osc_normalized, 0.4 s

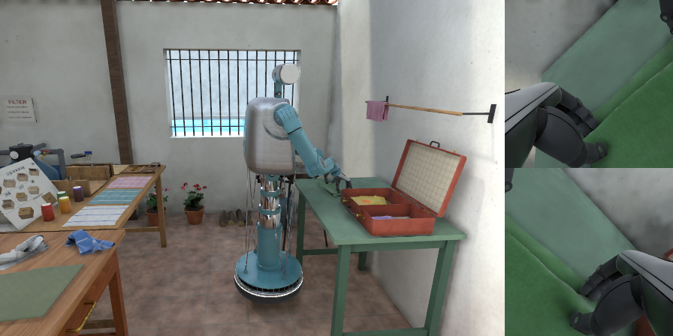R 459 -37 22, 1 0 -100, 100 7 1, 29, tips 15 25 124, 21 68 125, 4 69 125. L 444 153 22, -1 0 -100, -100 -7 1, 23, tips 15 -28 125, 21 -65 126, 4 -66 125. Base. Camera -273 -1755 682, 9 96 -27, 100 -9 0

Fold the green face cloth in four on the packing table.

[-0.036, -0.002, -0.003, 0.000, 0.000, 0.000, 0.73, 0.000, 0.035, 0.001, 0.000, -0.039, 0.001, 0.000, -0.033, 0.000, -0.027, 0.000, 0.002, 0.000, 0.000, 0.000, 0.89, -0.002, -0.037, 0.001, 0.000, 0.047, 0.001, 0.000, 0.041, 0.001, 0.000, 0.000, 0.000]
